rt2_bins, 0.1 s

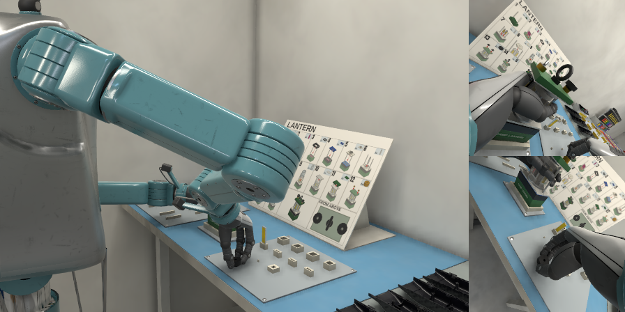R 419 -113 16, 0 0 -100, 93 37 0, 18, tips 15 30 124, 23 63 125, 6 62 125. L 503 44 103, 8 -100 -1, -100 -8 -2, 9, tips 20 -38 122, 24 -69 124, 6 -55 123. Base. Camera -88 -911 455, 52 83 -21, 85 -53 1

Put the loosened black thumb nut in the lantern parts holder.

0 128 128 128 128 128 128 248 128 128 128 128 128 128 128 128 128 128 128 128 128 128 128 255 128 128 128 128 128 128 128 128 128 128 128 128
